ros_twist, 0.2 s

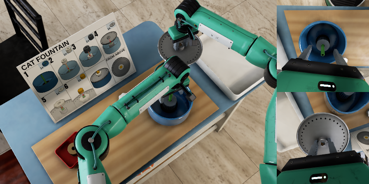R 740 -334 969, -1 0 -100, 0 100 0, 33. L 578 -206 917, 0 0 -100, 0 100 0, 77. Base. Camera 167 135 2045, 39 -19 -90, -44 -90 0

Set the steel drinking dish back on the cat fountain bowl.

right_twist: {linear: {x: 0.000, y: 0.000, z: 0.000}, angular: {x: 0.00, y: 0.00, z: 0.00}}
right_gripper: {position: 0.001}
left_twist: {linear: {x: 0.021, y: 0.030, z: 0.180}, angular: {x: 0.00, y: 0.00, z: 0.00}}
left_gripper: {position: 0.077}
cmd_vel: {linear: {x: 0.000, y: 0.000}, angular: {z: 0.00}}
